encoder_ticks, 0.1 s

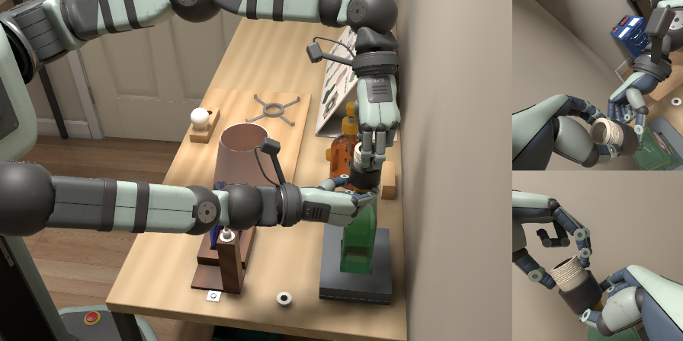R joints 90 -17 47 45 -8 24 30, 662 244 988, 25 95 -20, 97 -26 -1, 14, tips 13 22 104, 13 58 105, 5 38 53, -8 36 46. L joints 110 21 15 30 -39 -66 -40, 665 248 1048, 1 0 -100, -49 87 -1, 33, tips 14 -15 105, 20 -61 105, 5 -61 105, -9 -36 47. Torso joints 726. Base. Camera 829 -372 1545, -38 67 -64, 89 46 -5
3066,1853,2585,2559,1962,2316,2386,14,13,22,104,13,58,105,5,38,53,-8,36,46,3300,2291,2222,2387,1606,1295,1592,33,14,-15,105,20,-61,105,5,-61,105,-9,-36,47,726,0,0,2048

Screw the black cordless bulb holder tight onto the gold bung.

3065,1853,2584,2559,1962,2315,2386,0,17,61,83,20,19,82,5,38,53,-8,36,46,3408,2249,2034,2560,1572,1496,1721,34,14,-15,104,20,-62,105,5,-62,105,-9,-36,47,726,0,0,2048
